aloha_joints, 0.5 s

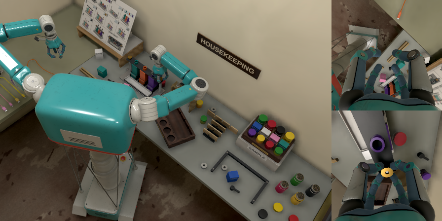R joints 58 57 -49 112 78 -103 153, 431 -262 144, 2 -6 -100, -1 -100 6, 22, tips 0 -17 123, 18 0 122, 0 18 123, -18 0 123. L joints 104 88 -88 122 -69 85 106, 369 321 270, -1 -1 -100, 60 80 -1, 35, tips 0 24 123, 24 0 123, 0 -24 123, -24 0 123. Torso joints 428. Base. Camera -728 -468 1545, 55 8 -83, 19 -98 4
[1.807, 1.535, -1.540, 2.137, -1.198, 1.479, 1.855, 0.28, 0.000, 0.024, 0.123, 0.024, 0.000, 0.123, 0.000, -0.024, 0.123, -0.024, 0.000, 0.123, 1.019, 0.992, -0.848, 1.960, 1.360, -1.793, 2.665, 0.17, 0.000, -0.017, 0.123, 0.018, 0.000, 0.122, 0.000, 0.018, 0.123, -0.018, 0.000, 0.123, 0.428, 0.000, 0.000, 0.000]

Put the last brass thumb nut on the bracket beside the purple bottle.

[1.807, 1.535, -1.540, 2.137, -1.198, 1.478, 1.856, 0.28, 0.000, 0.024, 0.123, 0.024, 0.000, 0.123, 0.000, -0.024, 0.123, -0.024, 0.000, 0.123, 1.037, 1.008, -0.877, 1.965, 1.369, -1.768, 2.172, 0.31, 0.000, -0.028, 0.123, 0.026, 0.000, 0.123, 0.000, 0.026, 0.123, -0.026, 0.000, 0.123, 0.428, 0.000, 0.000, 0.000]
